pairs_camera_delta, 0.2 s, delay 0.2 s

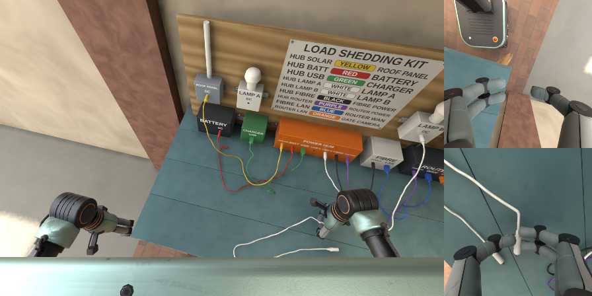R 343 263 759, 0 52 85, 51 -73 45, 3, tips 0 -11 128, 12 9 130, -12 10 130. L -340 265 705, 0 53 85, -100 0 0, 36, tips 0 27 129, 12 -26 130, -12 -26 130. Base. Head 0 58. Camera 817, 0 -52 -85

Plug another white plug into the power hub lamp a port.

R: position x=-1 y=-60 z=+7 rotation rx=+0.0 ry=-14.8 rz=-23.2 grip=-3 thumb thumb_x=+0 thumb_y=+17 thumb_z=-12 index index_x=+0 index_y=-15 index_z=-9 middle middle_x=+0 middle_y=-15 middle_z=-10 | L: position x=+0 y=+0 z=+1 grip=+1 thumb thumb_x=+0 thumb_y=+0 thumb_z=+0 index index_x=+0 index_y=+0 index_z=+0 middle middle_x=+0 middle_y=-1 middle_z=+0 | head pan=-0.1 tilt=-0.1
